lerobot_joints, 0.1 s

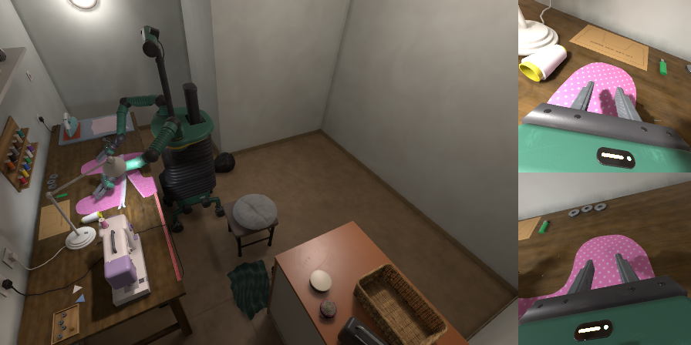R joints 36 92 53 102 7 -54 112, 660 -121 839, 83 5 -56, 7 -100 0, 45. L joints 53 98 60 93 11 -48 100, 695 306 840, 80 17 -57, 21 -98 1, 45. Torso joints 707. Base. Camera 288 1906 2211, -37 -65 -67, -89 46 4
{"right_j1.pos": 36.3, "right_j2.pos": 92.1, "right_j3.pos": 52.6, "right_j4.pos": 102.3, "right_j5.pos": 7.2, "right_j6.pos": -53.7, "right_j7.pos": 112.3, "right_grip.pos": 41, "left_j1.pos": 53.4, "left_j2.pos": 98.0, "left_j3.pos": 60.1, "left_j4.pos": 93.0, "left_j5.pos": 10.8, "left_j6.pos": -47.9, "left_j7.pos": 100.4, "left_grip.pos": 41, "t1.pos": 707.4, "forward.pos": 0.0, "left.pos": 0.0, "turn_left.pos": 0.0}

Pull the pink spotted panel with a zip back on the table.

{"right_j1.pos": 36.0, "right_j2.pos": 92.7, "right_j3.pos": 52.4, "right_j4.pos": 101.3, "right_j5.pos": 6.7, "right_j6.pos": -53.1, "right_j7.pos": 112.4, "right_grip.pos": 41, "left_j1.pos": 52.6, "left_j2.pos": 99.1, "left_j3.pos": 60.1, "left_j4.pos": 91.0, "left_j5.pos": 9.8, "left_j6.pos": -47.1, "left_j7.pos": 100.7, "left_grip.pos": 41, "t1.pos": 707.4, "forward.pos": 0.0, "left.pos": 0.2, "turn_left.pos": 0.0}
